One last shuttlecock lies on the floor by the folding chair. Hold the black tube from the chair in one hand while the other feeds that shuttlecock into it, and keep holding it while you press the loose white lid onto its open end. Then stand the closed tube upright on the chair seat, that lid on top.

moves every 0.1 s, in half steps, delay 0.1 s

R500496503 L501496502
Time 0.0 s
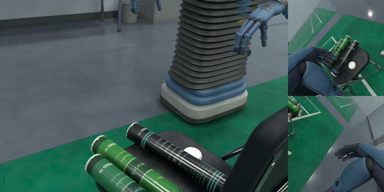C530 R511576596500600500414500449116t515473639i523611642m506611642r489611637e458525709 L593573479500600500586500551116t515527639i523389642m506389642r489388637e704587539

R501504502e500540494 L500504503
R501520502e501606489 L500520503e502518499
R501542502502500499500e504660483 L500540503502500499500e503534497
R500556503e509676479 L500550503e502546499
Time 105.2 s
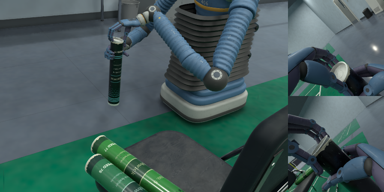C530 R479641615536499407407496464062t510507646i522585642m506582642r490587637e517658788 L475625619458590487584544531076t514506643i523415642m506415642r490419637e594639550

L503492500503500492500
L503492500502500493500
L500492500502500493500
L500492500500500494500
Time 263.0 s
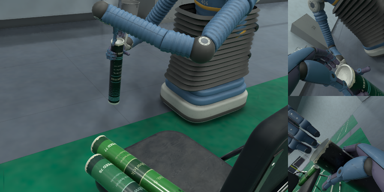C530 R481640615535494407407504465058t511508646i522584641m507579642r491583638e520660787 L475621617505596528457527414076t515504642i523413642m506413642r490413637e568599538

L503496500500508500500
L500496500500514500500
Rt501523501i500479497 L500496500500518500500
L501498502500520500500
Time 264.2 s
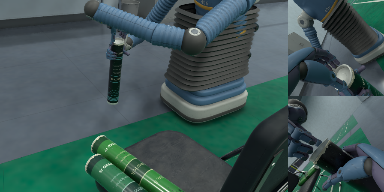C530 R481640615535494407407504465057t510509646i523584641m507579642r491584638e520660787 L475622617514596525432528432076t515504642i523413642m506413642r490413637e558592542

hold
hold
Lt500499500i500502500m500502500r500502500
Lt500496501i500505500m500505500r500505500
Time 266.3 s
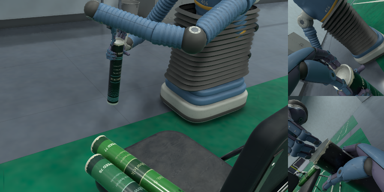C530 R481640615535493407406504465058t510508646i523584641m506578643r490584637e521660787 L475623617514596525432528432065t515500643i523421642m506419642r490424638e558590542

L503496500t500500499i500499500m500499500
L503494500t500501500r500499500
L503492500500502503500i500498500m500498500r500498500
Lt500501500i500498500m500498500
Lt500502500i500496500m500496500r500496500
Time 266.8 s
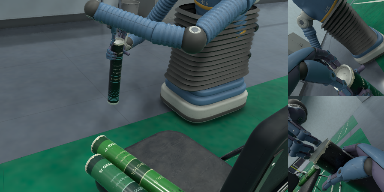C530 R481640615535493407406504465058t511508646i523584641m506578643r490583637e521660787 L475622617513596525431527433069t515502642i523420642m506417642r490423638e558590542

L504498502497500503500t500505499i500492500m500494500r500492500
L504502502497498505500t500506499r500489500
Rt501522501i499479497m500496499r500496500 L504502502497498505500t500504499i500495500r500491500
L504502502497500505500t500501500
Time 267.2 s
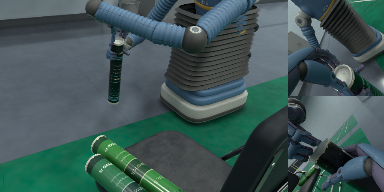C530 R481640615535494407407504465058t511508646i522584641m506578643r490583637e520660787 L475623618511597524431524431081t515508641i523412642m506411642r490413638e559590541

Lt500498500
hold
hold
hold
Lt500498500i500502500m500502500r500502500
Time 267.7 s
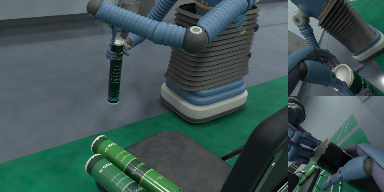C530 R481640615535494407407504465057t510509646i523584641m507578643r490584638e520660787 L475623618509597522431522431080t515506641i523411642m506411642r490410638e560590541

Lt500495501i500505500m500505500r500505500
Lt500499500i500505500m500505500
Lt500501500i500505500m500505500r500505500
Lt500498501i500501500m500501500r500506500
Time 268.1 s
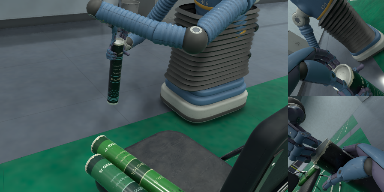C530 R481640615535494407407504465057t510509646i523584641m507578643r491584638e520660787 L475623618509597522431522431073t515504642i523416642m506416642r490415638e560590541

Lt500491503i500503500
Lt500490503
Lt500491502i499503500m500502500
Li499504499m500503499
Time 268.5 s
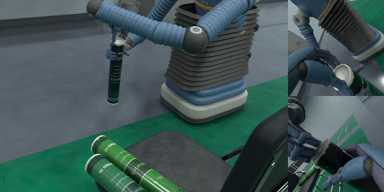C530 R481640615535493407407504465057t510509646i523583641m507578643r491584638e520660787 L475623618509597522431522431070t515502643i523416642m506416642r490420638e560590541

Lt500492501i499505499
Lt500490501i500507499m500504499
Lt500489502i500507500m500504500r500501500
Lt500487503i500508500m500505500r500502500
Lt500486503i499509499m500506499r500502500
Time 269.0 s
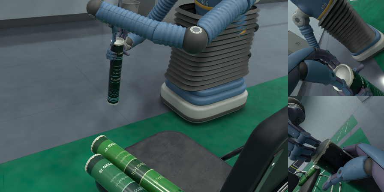C530 R481640615535493407407504465057t510509646i523583641m507578643r490584638e520660787 L475623618509597522431522431068t515500643i523418642m506417642r490421638e560590541

Lt500485503i499510499m500507499
Lt500484503
Lt501483503i499511499
L502498499t501482503i499511498m500507499
Lt501481503
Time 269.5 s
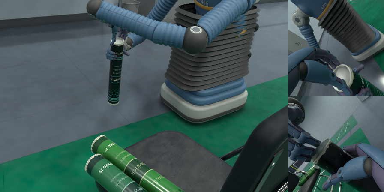C530 R481641615535493407407504465057t510509646i523584641m507578643r490584638e520660787 L475623618509597522431522431067t515500643i523419642m506418642r490422638e560590541

Rt503518500i499482498m500497498 Lt501480503i498512498
Rt503513501i499484499m501498499r500496500
Rt503511500i499485499m501499499r500497500
Rt502510500i499486499m500500499r500498500 L504500502497500503500t501481503
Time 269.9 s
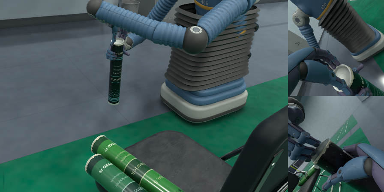C530 R481641615535493407407504465059t510507645i522584641m507579642r490583638e520660787 L475623618509597522431522431066t515499643i523419642m506418642r490422638e560590541

Rt501508500i499487499 L504502502495500504500t501482503i499511499
Rt502509501i499488499m500501500r500499500 L503502503495500504500
Rt502509502 L503502503497500505500
L503502503497498505500
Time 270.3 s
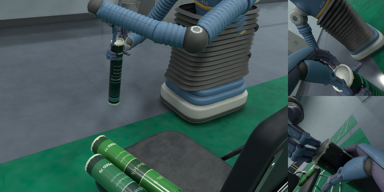C530 R481641615535493407407504465064t510503644i522584641m507580642r490584638e520660787 L475623618507598520430519431066t515499643i523419642m506418642r490422638e560589540

Rt502508502i500489500 L503502500495498504500t501483503
Rt502509502 L503500500i499510498
Rt502509501r500499499 Lr500503499
hold
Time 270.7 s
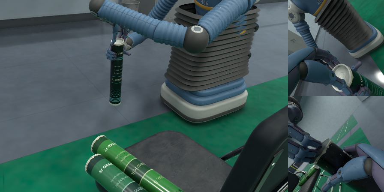C530 R481641615535493407407504465064t510504645i522584642m507580642r490584638e520660787 L475624618504598517430515430065t515499643i523421642m506419642r490422638e560589540

hold
Lt501491502i499504500m500502500r500501500
Lt500499500i500500501m500499500r500499500
Lt500501500i500499500
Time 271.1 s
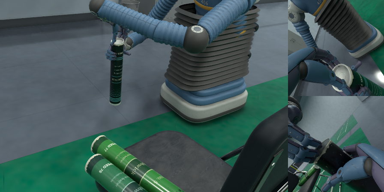C530 R481641615535493407407504465065t510502644i522584642m507580642r490584638e520660787 L475624618504598517430515430065t515500643i523421642m506419642r490423637e560589540

Lm500499500r500498500
Lt500500501i500499499m500499500
Lt500500501i500499500m500498500r500498500
Lt500504499i500495500m500495500r500495500
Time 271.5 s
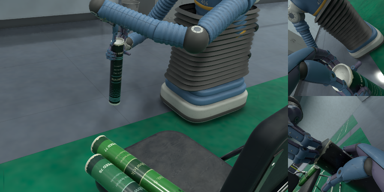C530 R481640615535493407407504465065t510502644i522584642m507580642r490584638e520660787 L475624618504598517431515430069t515502643i523419642m506417642r489421637e560589540

Lt500505498i500493500m500495500r500491500
Lt500505498i500495500
Lt500501499r500495500
Lt500499500
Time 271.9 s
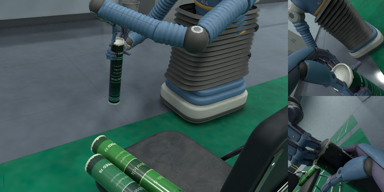C530 R481640615535493407407504465065t511502644i522584642m507580642r490584638e520660787 L475624618504598517431515430080t515507641i523412642m506412642r489413637e560589540

hold
L502496499502502499500t500499500
L502494499503502497500
L500494497505502496500
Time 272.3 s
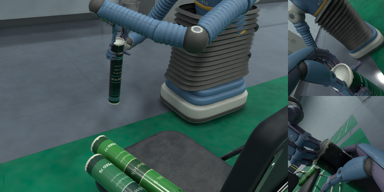C530 R481640615535494407407504465065t511502644i522584642m507580642r490584638e520660787 L475624618505598518430516430078t515506642i523412642m506412642r489411637e560589540

L500492497508504493500
L499492498509506492500
Rt500510502r501500500 L499492498506506492500
hold
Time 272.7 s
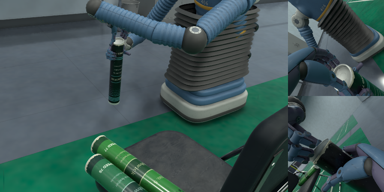C530 R481640615535494407407504465065t511503644i522584642m507580642r490584638e520660787 L475623618511597523429524434078t515505642i523412642m506412642r489411637e559590541

L502496499502500499500
hold
hold
hold
L503494500499498498500t500503500i500498500m500497500r500498500e499494498
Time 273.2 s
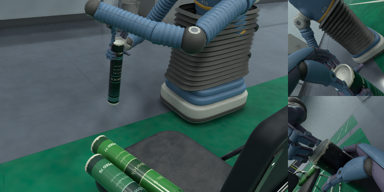C530 R481640615535494407407504465063t510504645i523584642m507580642r491585638e520660787 L475623618512596524429525434078t515505642i523412642m506412642r489411637e558590542

L504490499499492498500
L503484497497482497500i500498500m500498500
Rt502509501i499489499 L502482499496470495500
L503482500495458494500
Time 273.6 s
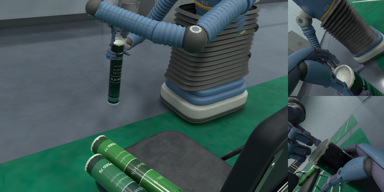C530 R481640615535494407407504465063t510504645i523584642m507580642r491585638e520660787 L475621617512596523434525429083t515508642i523410642m506409642r489409637e559589540

L504486499493450492500e536500472
L504488499492446491500e541498468
L503490500492442491500e542498466
L503494500492442491500e544500468
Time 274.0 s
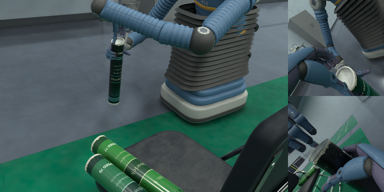C530 R481640615535494407407504465064t510504645i522584642m507580642r491585638e520660787 L476619617510597522464524410083t515508642i523410642m506409642r489409637e567588534

L503492500493442492500
L503494500493440492500
L503500500492440491500e541486470
L501502502492442491500
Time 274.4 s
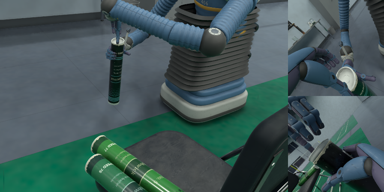C530 R481640615535494407407504465064t510504645i522584642m507580642r491585638e520660787 L476618617508598520507519402083t515508642i523410642m506409642r489409637e576587528

L500500500493442492500
L501504502493446492500e527478479
L501504502493452492500
L501506502496464495500
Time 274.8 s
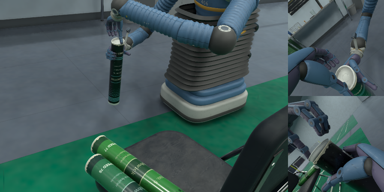C530 R481640615535494407407504465064t510504645i522584642m507580642r491585638e520660787 L475620618508598517548512413083t515508642i523410642m506409642r489409637e583581522

L503510503497478497500
L503508503499488498500
L501502502
L503500500498498501500
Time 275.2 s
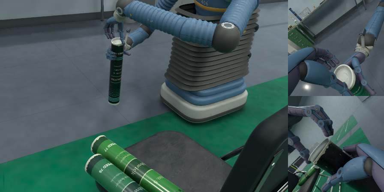C530 R481640615535494407407504465064t510504645i522584642m507580642r491585638e520660787 L476622618508598517565508424083t515508642i523410642m506409642r489409637e585579521

hold
hold
L500496500
Lt500499500i500502500m500502500r500502500
L500496500502496499500t500496500i500504500m500504500r500504500
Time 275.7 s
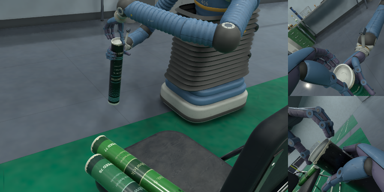C530 R481640615535494407407504465064t510504645i522584642m507580642r491585638e520660787 L476622618507598516565508425083t515508642i523410642m506409642r489409637e585579521

Rt502511501m500499499r499499500 L500498500502492499500
L500500500502490499500t500501500i500501500m500501500
L501500502502490499500t500496502i499504500m500503500
Rt502510502i500489499 L501498502502492499500t500499500i500501500m500501500
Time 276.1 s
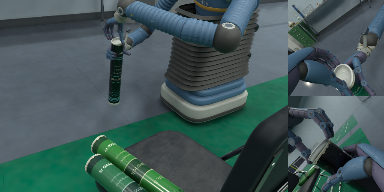C530 R481640615535494407407504465064t511503644i522584642m507580642r490585638e520660787 L475623618507598517569508428077t515505642i523413642m506413642r489413637e586579520

hold
L500496500500498500500i500498500
hold
hold
